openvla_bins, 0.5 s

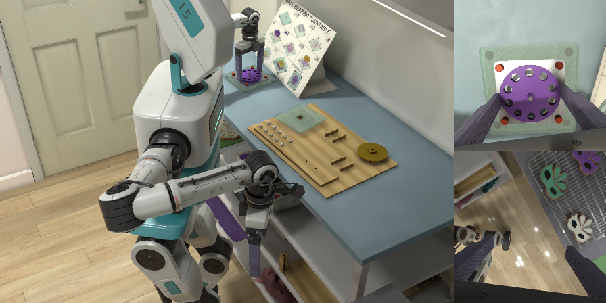R 76 240 1322, 2 79 61, -18 60 -78, 128. L 96 -335 2340, 1 80 61, 77 -39 50, 104. Base. Camera 1194, -2 -79 -61

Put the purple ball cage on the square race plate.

128 128 128 128 128 128 255 128 129 128 128 128 128 233 128 128 128
